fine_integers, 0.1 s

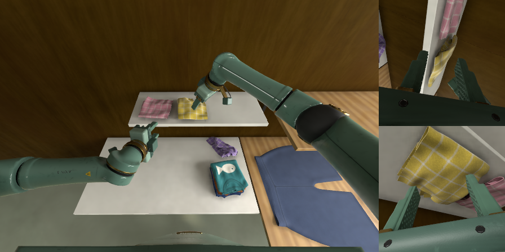R 598 -44 1235, 27 32 -91, -76 66 0, 65. L 459 131 1216, 91 -20 -37, 37 -2 93, 38. Base. Head 0 48. Camera 93 0 1645, 67 0 -74, 0 -100 0
59814,-4405,123505,-11373,24918,2486,6458,45876,13110,121578,15527,13270,8332,3849,0,0,0,16,8363

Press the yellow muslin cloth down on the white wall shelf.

61083,-2813,122650,-12243,24477,2626,6457,45875,13120,121575,15528,13267,8327,3848,0,-1,0,14,8363
